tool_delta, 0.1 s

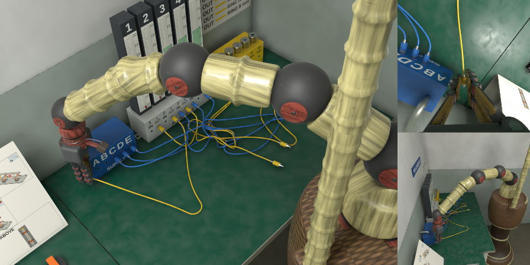R -407 1098 842, -7 100 2, -24 1 -97, 12. Base. Camera 1186, -5 74 67, 100 6 0

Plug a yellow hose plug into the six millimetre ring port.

R539467474499501504488 B500500500
